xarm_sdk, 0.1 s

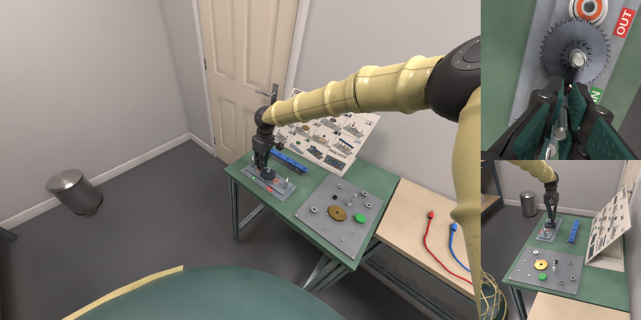R 630 345 68, 1 1 -100, -99 11 -1, 8. Camera 115 52 640, 57 45 -69, 63 -78 0
arm.set_servo_cartesian([630.0, 345.5, 67.9, -179.6, 0.6, -96.2])
arm.set_gripper_position(61)

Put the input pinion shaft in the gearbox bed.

arm.set_servo_cartesian([630.0, 345.5, 63.2, -179.6, 0.6, -95.8])
arm.set_gripper_position(0)
